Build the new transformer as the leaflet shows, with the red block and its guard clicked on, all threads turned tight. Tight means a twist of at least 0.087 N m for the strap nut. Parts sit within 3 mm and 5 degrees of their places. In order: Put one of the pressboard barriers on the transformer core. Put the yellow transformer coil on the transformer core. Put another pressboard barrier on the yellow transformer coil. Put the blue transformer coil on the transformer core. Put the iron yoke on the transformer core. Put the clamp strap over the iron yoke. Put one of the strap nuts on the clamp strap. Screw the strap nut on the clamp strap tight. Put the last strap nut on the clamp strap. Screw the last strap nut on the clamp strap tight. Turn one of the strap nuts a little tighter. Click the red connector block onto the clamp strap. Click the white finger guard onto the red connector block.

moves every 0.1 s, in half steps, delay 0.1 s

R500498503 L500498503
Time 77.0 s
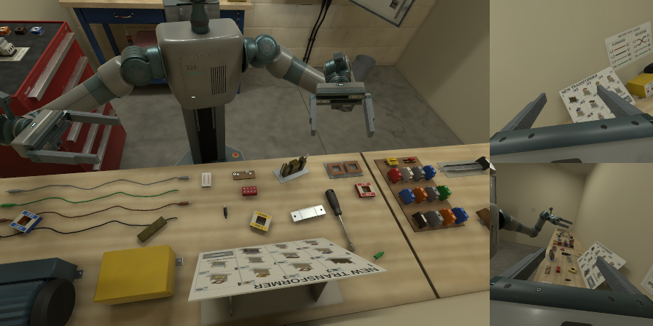C555 R425612343600507499500489401128e324663399 L573604349483507402404522518128e627660456

R500494503 L500494503
R500480503e500482500 L500480503e499484499
R500462503e501464499 L500462503e499466499
R500444503e500444497 L500444503e499448499
R501432504e499434496 L500432503e500438494
R501430504e496430496 L500430503e502434493
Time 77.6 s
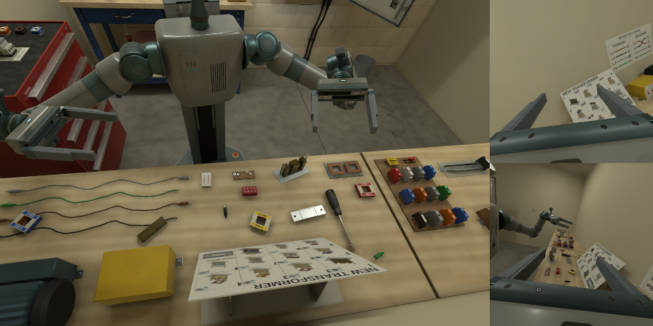C555 R425608343600507499500489401128e324658398 L572600349483507402404522518128e627655456

R500434503e497436497 L501434501e500438494
R500440503e499440499 L500440503e500444497
R500442503e501444499 L500444503e500446500
R500450503e501450501 L500450503e498452504
R500466503e503464503 L500466503e497464508
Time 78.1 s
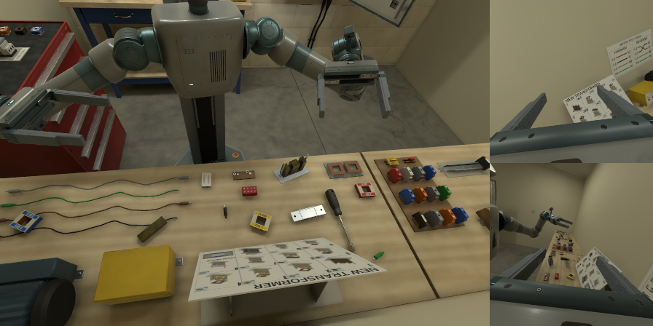C555 R425595344600507499500489401128e323645398 L573587349483507402404522518128e628642455

Le497482506
hold
hold
hold
B500501500
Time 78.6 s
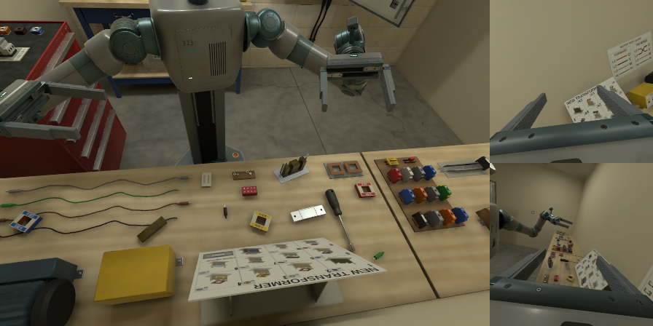C555 R425591344600507499500489401128e324641399 L572583349483507402404522518128e627638456

B498510503
B496525508
B493541514
B492551517
B491556519
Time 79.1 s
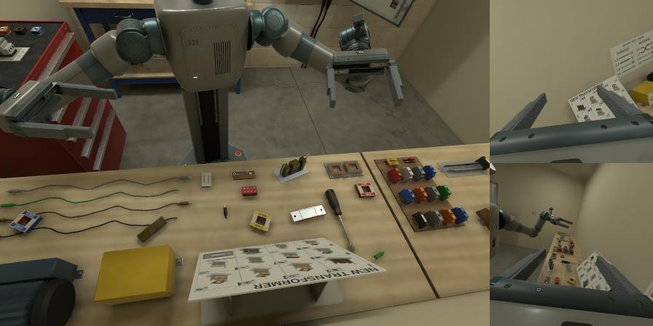C555 R434591346600506501502489401128e333641400 L581582354485507401404523516128e636638464

L501498504 B491553517
B492543514
B495528510
B498512505
hold
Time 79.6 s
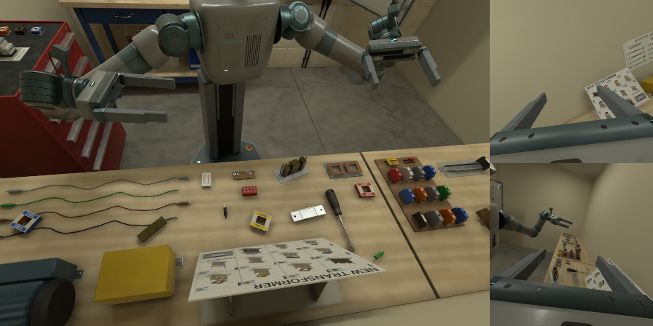C555 R467590358599508507508489401128e360641404 L613583374491507401403522511128e658637485

hold
hold
hold
hold
hold
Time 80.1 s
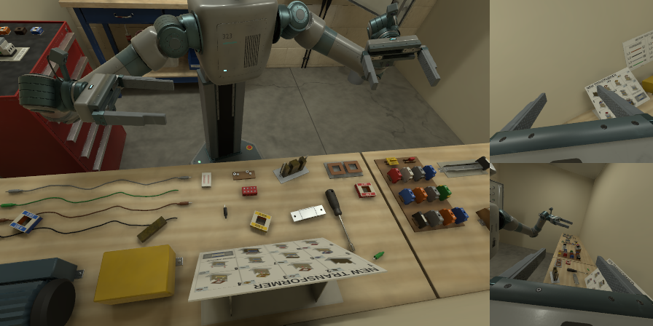C555 R465591357600507507508489401128e360641404 L611582373491507401403522511128e658638485

hold
hold
hold
hold
hold
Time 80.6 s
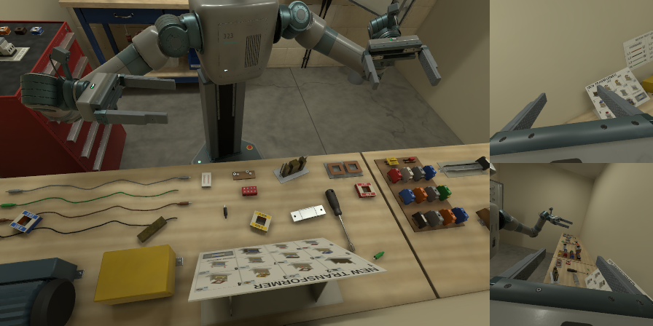C555 R465591357599507507508489401128e360641404 L612583374491507401403522511128e658638485

R520500506500500503460
R541502509500500506460
R573504514501500510472
R601506518499500514500
R608508520501500516500
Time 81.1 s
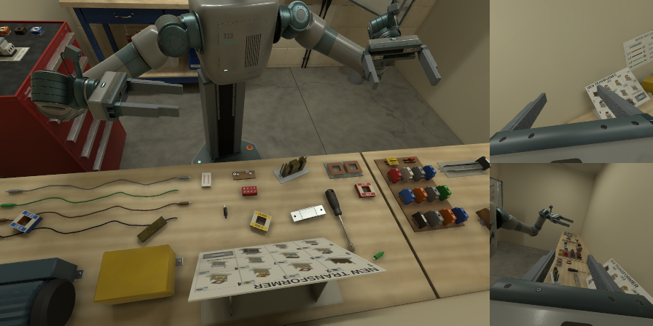C555 R473591358599510507509490401079e359637402 L612583374491507401403522510128e658638485

R600510519499502514500
R583510516501502513500e509432454
R574510516500502511500e529472443
R573510514501502513500e552510427
R590516515501502516500e592542399
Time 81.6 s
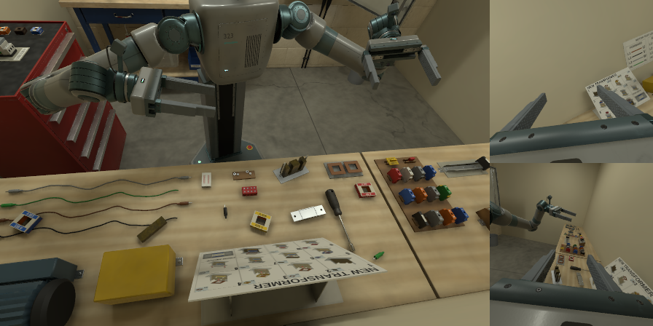C555 R492594361598520507509491401079e360621393 L612583374491507401403522510128e658638485

R610522518499500520500e622550379
R632528522499500523500e644534367
R646536526499500525500e661512368
R656546527500502530500
R659554530500502530500
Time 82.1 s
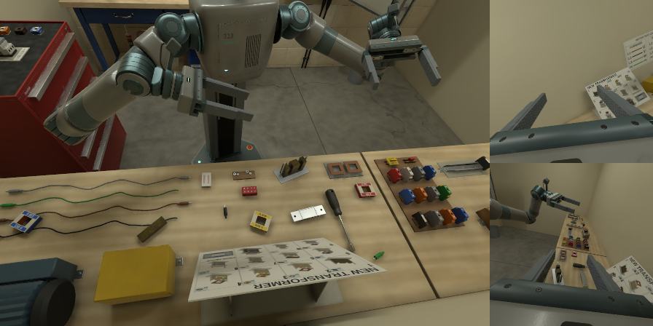C555 R516599365594534508511493401079e383628370 L612583373491507401403522510128e658637485

R659562530499502531500
R655570529500500530500
R650578527500500530500
R648584527500500530500
R642592527499500528500
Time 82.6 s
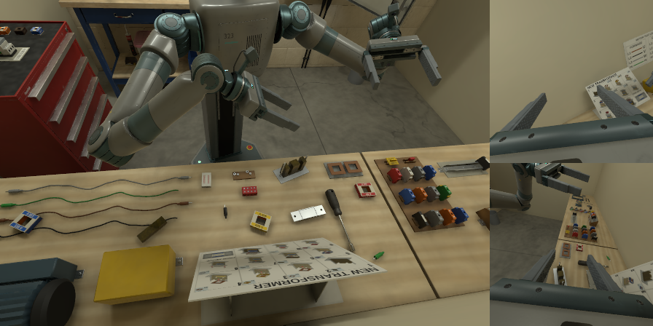C555 R548613370584553508512496401079e420626351 L612583374491507401403522510128e658637485

R638600525499500525500
R632608525499500525500
R627616522500500524500
R621622522499500523500
R614630520499500520500
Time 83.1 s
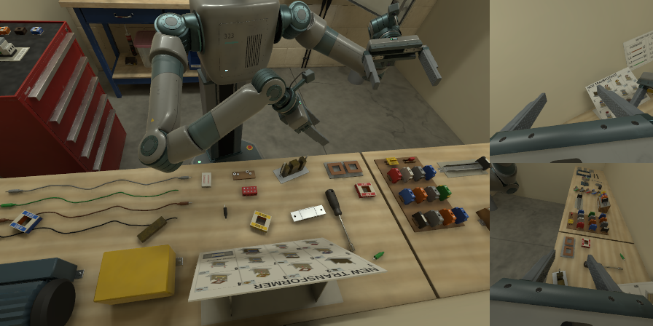C555 R576634375573568508513498401079e453628348 L612583374491507401403522510128e658637485

R608634520499500517500
R601640518501500516500
R593644518501500516500
R586644516501500513500
R573632514500500511500
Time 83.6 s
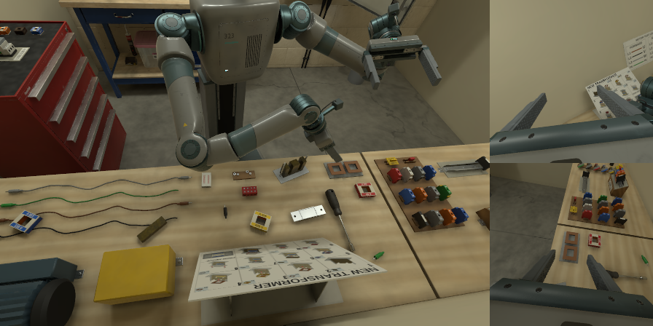C555 R598661379564576508513499401079e475636354 L612583374491507401403522510128e658637485

R553604511
R534572507
R514538503501500501500
hold
R499504501
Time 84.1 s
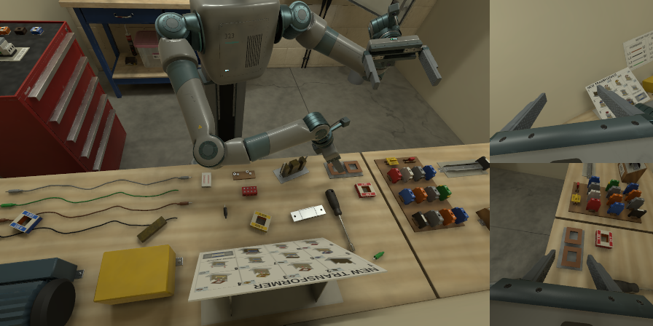C555 R608678380560579508514500401079e485644361 L612583374491507401403522510128e658637485

R499500501500500500500
hold
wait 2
R496496501
R494496503
hold
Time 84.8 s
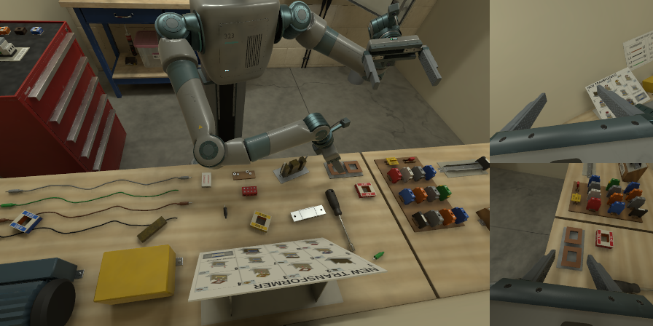C555 R608679380560579508514500401079e485644361 L612583374491507401403522511128e658637485

hold
hold
R503506500
R508516500
R518532499
R524542500
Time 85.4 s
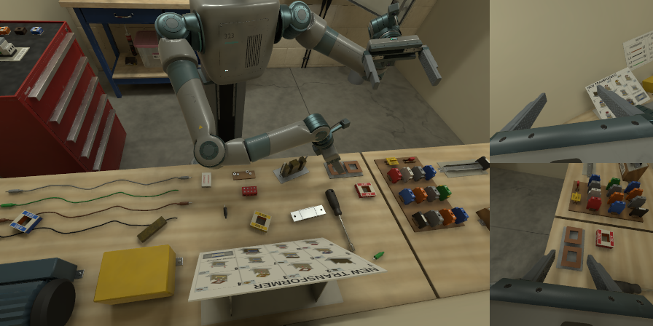C555 R608680380560579508514500401079e485645361 L612583374491507401403522511128e658637485

R523546498
R518542499
R510530502
R504518502
hold
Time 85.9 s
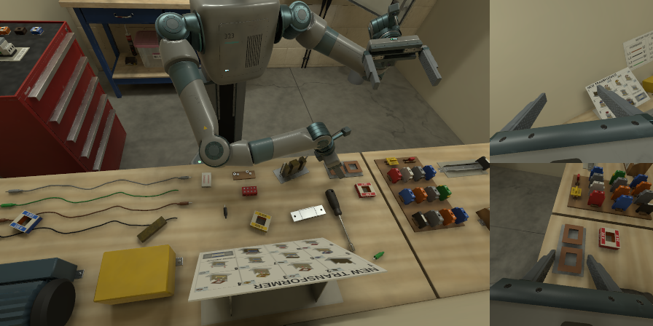C555 R613689380560579508514500401079e488648365 L612583374491507401403522510128e658637485

R499502501
hold
R499498501499500499473
hold
hold
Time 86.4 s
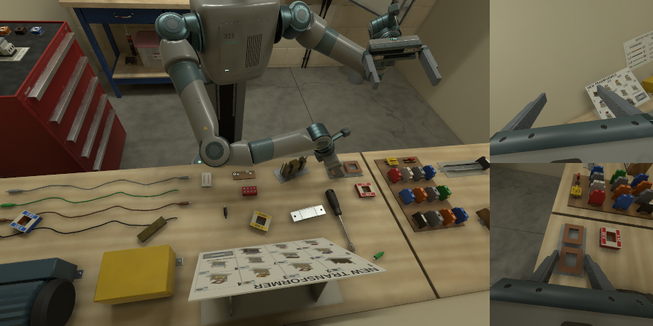C555 R613689380561579508514500401056e489649365 L612583374491507401403522511128e658637485

hold
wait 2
R496484501
R490466501
R470432500500496500500
R448404499500492500500
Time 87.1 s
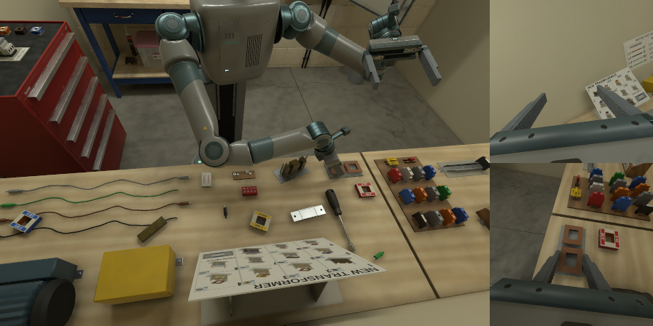C555 R612687380561579508514499401056e488648364 L612583374491507401403522511128e658637485

R417384495500486500500
R388380494501478501500
R363398493501472501500
R345422494501468501500
R337466495501466501500
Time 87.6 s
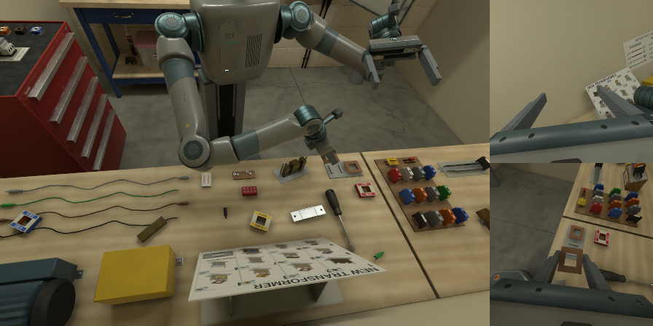C555 R593666379559579515525499403056e476638355 L612583374491507401403522511128e658637485

R343502495501468501500
R371528496501474501500
R408536498501482501500
R448526499
R475514499
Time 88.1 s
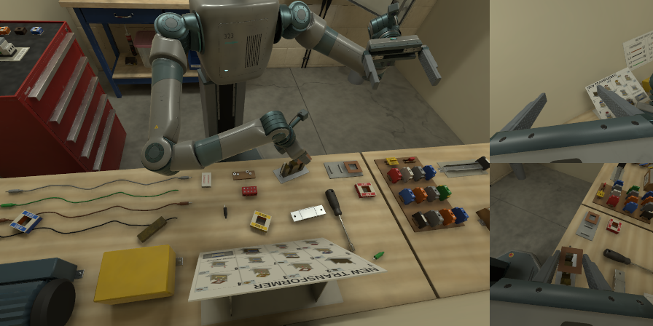C555 R567667377555579526542500409056e451639351 L612583374491507401403522511128e658637485

R490504501500498500500
hold
hold
hold
R497524503
R496546504
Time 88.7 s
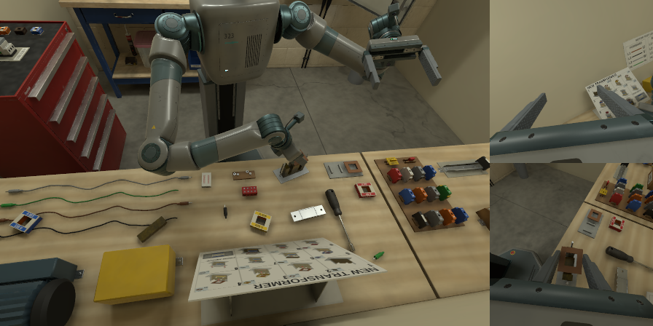C555 R566668377555579526544500410056e448640351 L612583374491507401403522511128e658637485

R496556504
R496550501
R496548501
R497550500
R499558501
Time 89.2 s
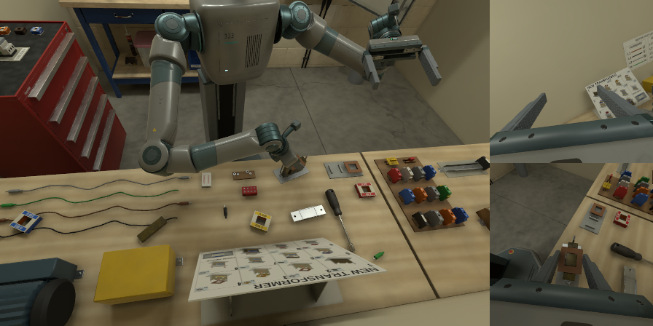C555 R565678378555579527544500410056e446645354 L612583374491507401403522511128e658637485

R499556501
R499546501
R497528500
R497512500
hold
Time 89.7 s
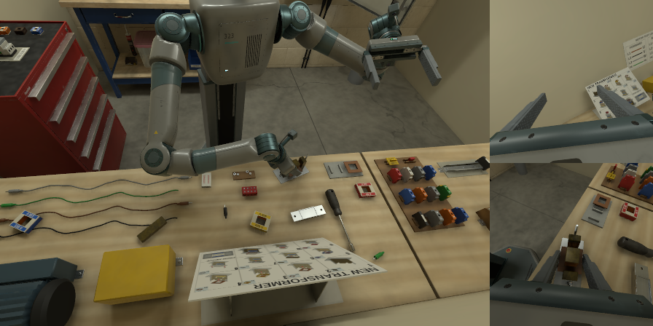C555 R565688377555579527544500410056e445650356 L612583374491507401403522511128e658637485

hold
hold
R497498503501500499515
hold
hold
R499498501500500500500
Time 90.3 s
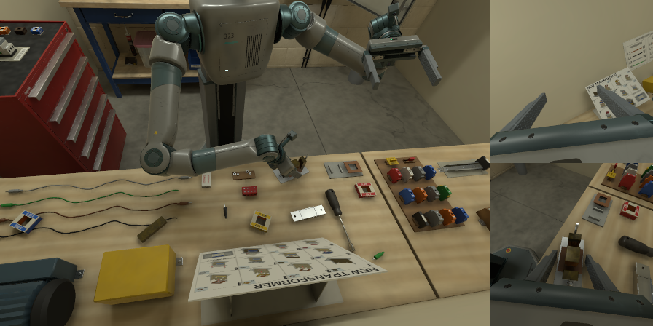C555 R565689378555579527543500410071e445651357 L612583374491507401403522511128e658637485

R496492498
R492478497
R483454494
R475424491
R465404483500502500500
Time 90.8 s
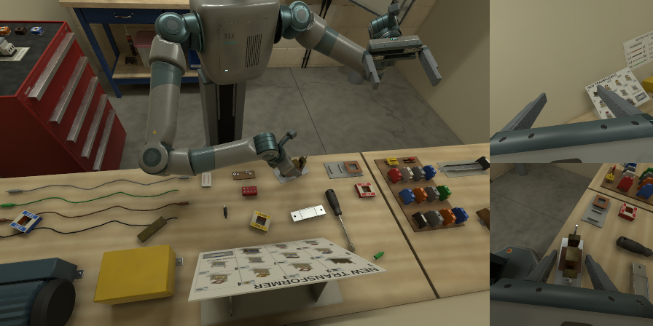C555 R564685377555579527543500410071e444649356 L612583374491507401403522511128e658637485

R459392473500504500500
R448400450500514500500
R437418420500530500500
R424446385499546501508
R412474361500560503500
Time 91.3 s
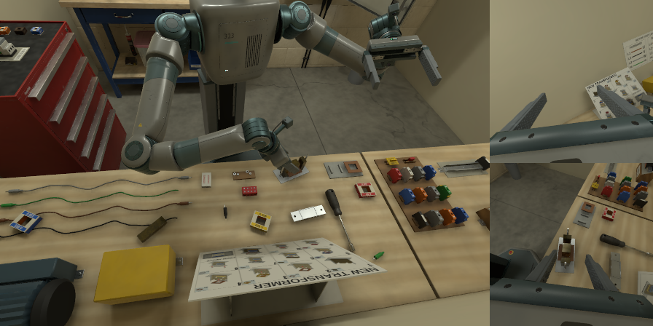C555 R555666367557579521534500406073e437639352 L612583374491507401403522511128e658637485

R408502348500568503500
R407528344500572503500
R410550349500570503500e420506525
R414568359499564501500
R425572384499552501500
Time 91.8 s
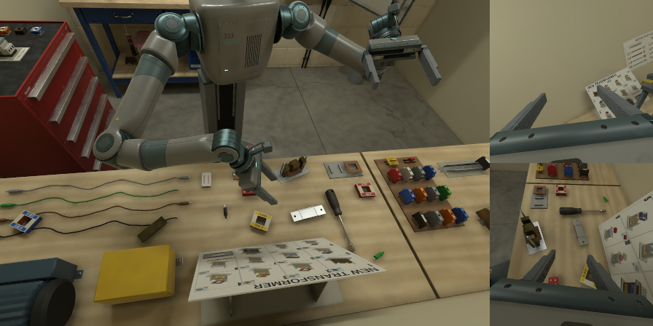C555 R537669337559580493488501401079e418636354 L612583374491507401403522511128e658637486

R443564414499538501500
R463544445499522501500
R480524472499512501500
hold
hold
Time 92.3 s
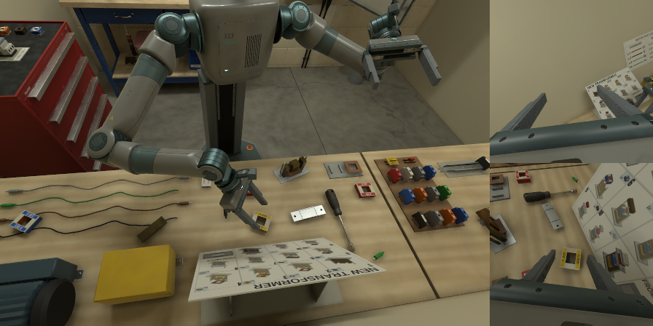C555 R528679322556581481467500406079e410639359 L612583374491507401403522511128e658637486

hold
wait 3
R501498501
hold
hold
hold
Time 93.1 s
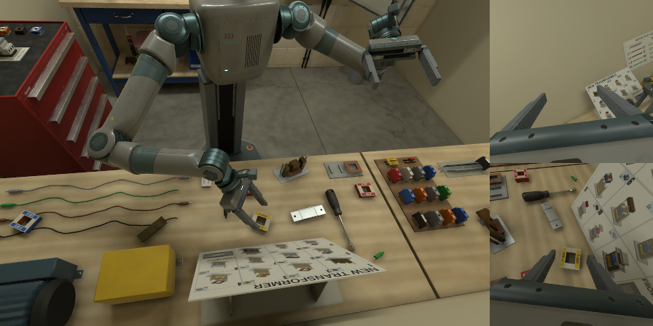C555 R528680322555581480466500406079e410640359 L612583374491507401403522511128e658637485

hold
R500508503
R501518501
R506536500
R510546496
R513548496
R511542498
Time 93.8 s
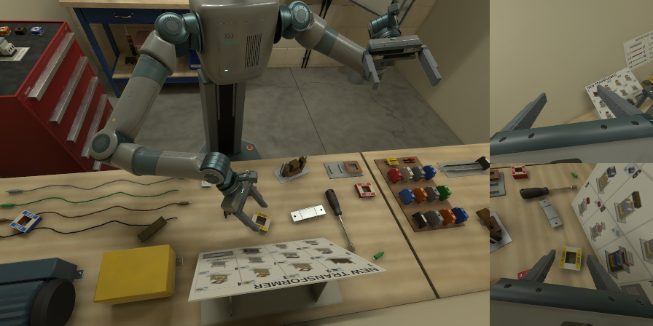C555 R529684321555581480466500406079e411642359 L612583374491507401403522511128e658637485

R507530499
R504516499
hold
hold
R499500501
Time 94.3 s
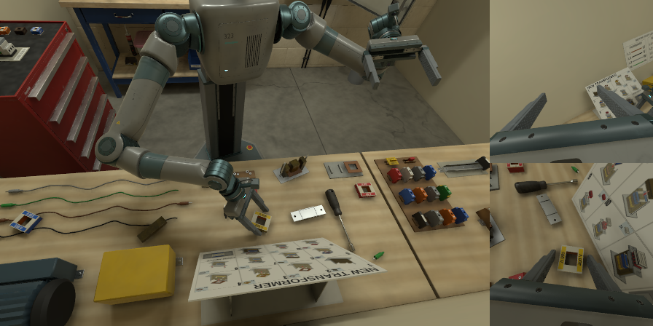C555 R531691321555581480467500406079e413645360 L612583374491507401403522511128e658637485

R499498501500500500471
hold
hold
R499498501
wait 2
R498488504
R501474507
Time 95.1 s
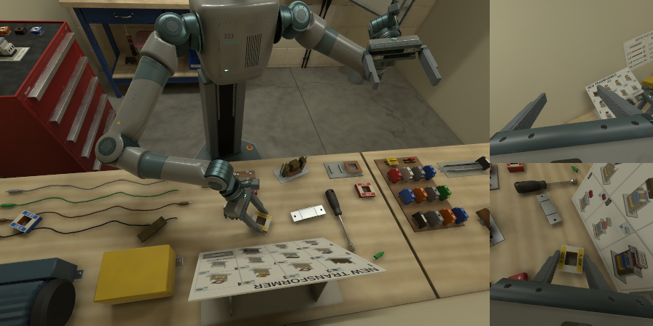C555 R531691321555581480467500406056e413645360 L612583374491507401403522511128e658637485

R509446519499494499500
R521420535499488499500
R536396559500480500500
R548388581500472500500
R560390600500462500500e551452464
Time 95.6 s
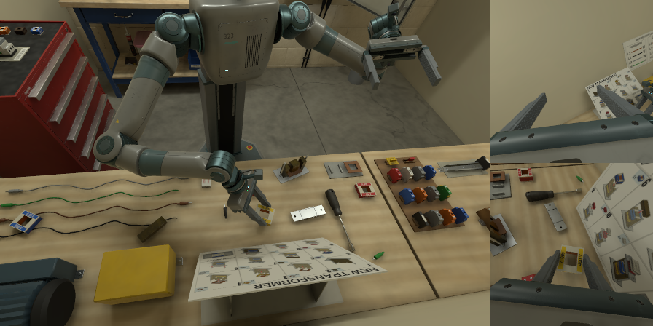C555 R534680325556581483471500404056e415641358 L612583374491507401403522511128e658637485

R566400613500454500500e561456466
R573418623500448500500e573464467
R577434633501444499500e585474474
R579458639501440499500
R581480640500440500500
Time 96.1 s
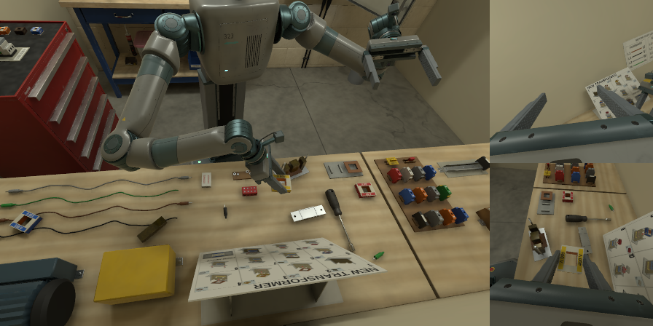C555 R547662347559581501502500400056e427633351 L612583374491507401403522510128e658637485

R577508636500444500500
R570526623500452500500
R553532595501464499500
R536528568501476499500
R517518536
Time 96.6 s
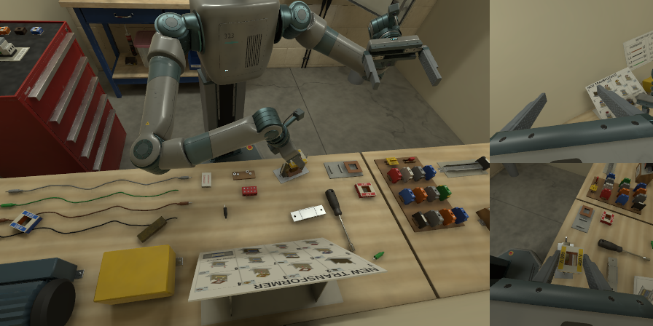C555 R563663373554581522538500408056e446635350 L612583374491507401403522510128e658637486

R505508517
R500502506499498499500
hold
hold
hold
